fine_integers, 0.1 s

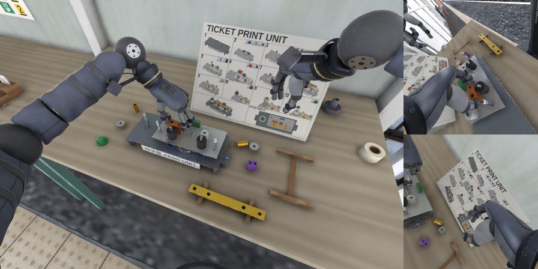R 510 -208 1051, 0 0 -100, 98 17 0, 34, tips 15 22 125, 24 71 126, 7 71 125, -10 40 66, -21 40 59. L 538 72 940, 1 0 -100, 38 93 1, 39, tips 15 -20 124, 25 -73 126, 6 -74 125, -10 -43 56, -22 -42 51. Base. Head 0 50. Camera 138 -11 1374, 64 1 -77, 0 -100 -1
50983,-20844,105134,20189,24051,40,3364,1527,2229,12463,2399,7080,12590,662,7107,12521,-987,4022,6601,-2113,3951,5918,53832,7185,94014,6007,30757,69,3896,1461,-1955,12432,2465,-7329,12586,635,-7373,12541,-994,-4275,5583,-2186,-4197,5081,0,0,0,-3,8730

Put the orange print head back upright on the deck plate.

50987,-20858,105111,20192,24053,37,3393,1540,2292,12466,2398,7074,12592,674,7047,12520,-991,4026,6619,-2084,3952,5919,53870,7164,94008,6013,30754,85,2429,1513,-2804,12282,2365,-6878,12486,635,-6972,12441,-1006,-4302,5574,-2133,-4153,5115,-12,6,4,2,8727
